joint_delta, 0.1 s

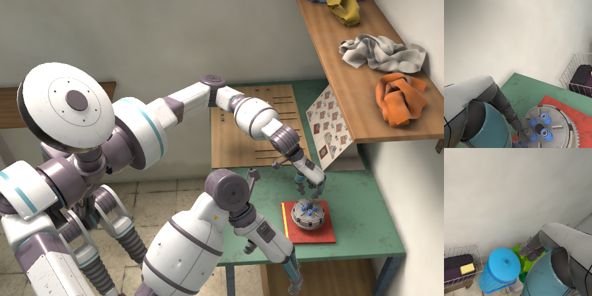R joints 109 14 -58 105 52 -114 70, 687 100 458, 0 1 -100, 100 0 0, 119, tips 21 -14 152, 30 130 154, 6 130 155. L joints -20 67 41 122 52 -64 37, 519 590 143, 1 0 -100, -95 -30 0, 10, tips 21 -37 153, 23 -79 155, 8 -54 92. Torso joints 473. Base. Camera 959 -336 1351, -50 52 -69, 75 66 -4

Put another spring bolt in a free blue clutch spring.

R500500500500500500500500t500500500 L475444552522499467475501t500500500i500500500m500500500 B500500500
